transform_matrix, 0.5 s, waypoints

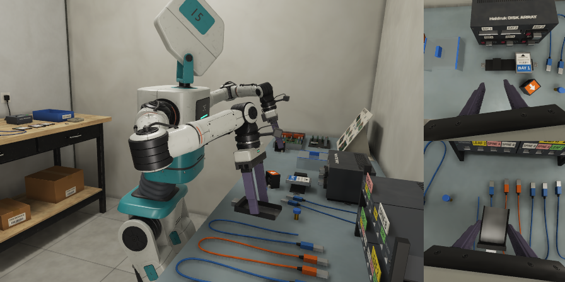R 393 -301 112, 24 -6 -97, -23 -97 0, 75. L 438 312 157, 36 1 -93, 3 -100 0, 54. Base. Camera 438 -1158 478, -21 95 -22, 97 22 4
right matrix: 0.944 -0.232 0.236 0.393 -0.225 -0.973 -0.060 -0.301 0.243 0.004 -0.970 0.112; gripper: 0.075
left matrix: 0.933 0.029 0.357 0.438 0.027 -1.000 0.009 0.312 0.358 0.001 -0.934 0.157; gripper: 0.054
base: 0.000 0.000 0.000

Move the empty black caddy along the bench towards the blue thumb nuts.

right matrix: 0.798 -0.571 0.193 0.410 -0.555 -0.821 -0.137 -0.106 0.236 0.002 -0.972 0.098; gripper: 0.069
left matrix: 0.933 0.029 0.357 0.438 0.028 -1.000 0.008 0.312 0.358 0.002 -0.934 0.156
